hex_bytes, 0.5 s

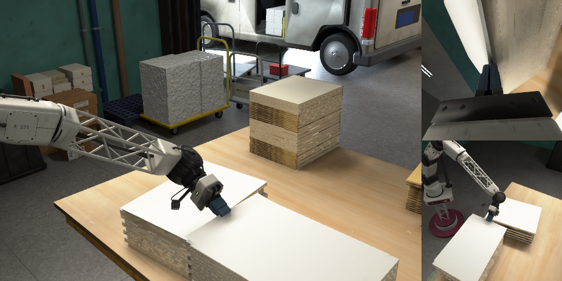R 11 712 1092, 61 50 -61, -35 87 35, 2. Camera 1765, -1 41 91, 100 3 0

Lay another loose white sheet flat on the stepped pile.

7CE3765437517EA7EDFF8
